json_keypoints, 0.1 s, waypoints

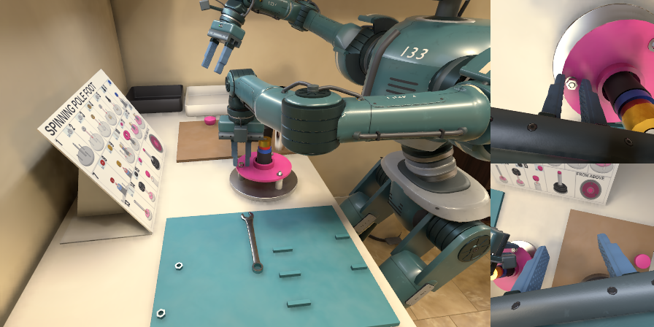R 474 -303 273, 46 21 -86, 43 -90 1, 66. L 419 -98 72, 0 0 -100, -98 19 0, 21. Base. Camera 517 580 477, -14 -85 -52, -99 16 0
{"right": {"points": [419.0, -327.6, 376.7, 455.6, -263.6, 272.7, 492.3, -341.5, 273.4]}, "left": {"points": [418.9, -98.5, 191.7, 399.3, -94.2, 71.7, 439.4, -102.0, 71.8]}, "base": [0.0, 0.0, 0.000]}

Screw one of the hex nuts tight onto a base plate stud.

{"right": {"points": [419.3, -328.0, 377.5, 456.0, -264.0, 273.5, 492.6, -341.9, 274.1]}, "left": {"points": [418.6, -99.1, 192.1, 399.6, -100.7, 71.9, 440.3, -95.9, 72.4]}, "base": [0.5, -0.2, 0.000]}
